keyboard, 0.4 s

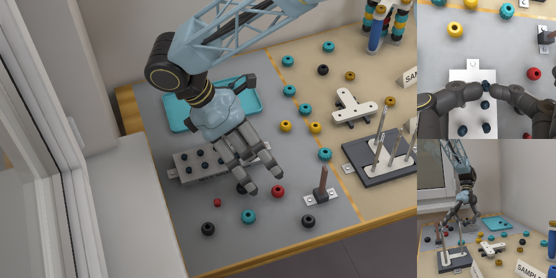R 20 893 682, 50 87 -5, 22 -19 -96, 8, tips 0 -17 158, 30 105 171, 0 14 160, -30 106 171. Base. Camera 1715, -6 78 62, 100 8 0

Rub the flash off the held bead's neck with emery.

> d1 r2 s1 e1 x8 thumb 0 1 -1 index 0 -1 1 middle 0 -2 0 ring 0 -1 1
